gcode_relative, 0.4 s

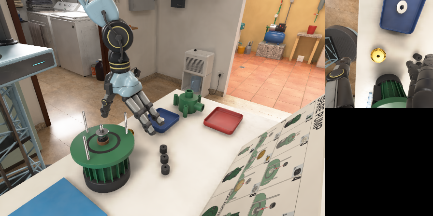R 587 87 80, 2 0 -100, 99 -13 2, 152, tips 0 -91 176, 30 122 159, 0 90 178, -30 124 157. Base. Camera 896 -412 467, -29 81 -51, 94 35 3

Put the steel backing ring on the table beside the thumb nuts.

G91 G1 X2.7 Y-11.6 Z43.9 A0.0 B0.0 C1.3 S134.9
M100 (thumb) 0.0 13.5 0.1
M100 (middle) 0.0 -13.4 -0.5
